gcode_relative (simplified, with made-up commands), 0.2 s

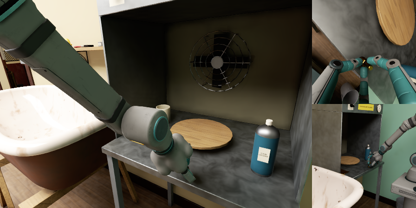R 511 -85 38, 60 -2 -80, 37 -88 30, 15, tips 0 -14 177, 17 10 177, -15 9 176. Camera 69 -299 431, 77 55 -32, 56 -82 -5

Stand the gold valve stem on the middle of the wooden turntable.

G91 G1 X0.4 Y0.2 Z5.1 A0.0 B0.0 C0.0 S0.0
